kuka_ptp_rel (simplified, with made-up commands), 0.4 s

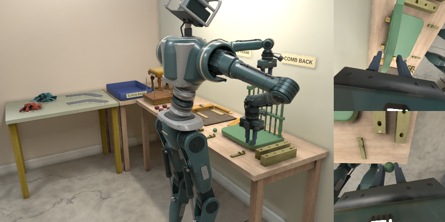R joints 52 69 -100 134 -134 70 60, 234 -256 133, -1 -2 -100, 24 -97 2, 26. L joints 89 2 -82 53 85 -95 -39, 564 -2 361, 1 0 -100, -100 0 -1, 41. Torso joints 499. Base. Camera -763 -1311 765, 43 85 -31, 89 -46 -3

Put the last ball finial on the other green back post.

R: PTP_REL {A1 0.23, A2 0.24, A3 0.13, A4 0.34, A5 0.31, A6 0.21, A7 -0.10}
R: GRIP(1.2)
L: PTP_REL {A1 2.34, A2 13.83, A3 2.43, A4 21.57, A5 4.25, A6 -5.05, A7 23.49}
SET_torso({t1 -2.4})
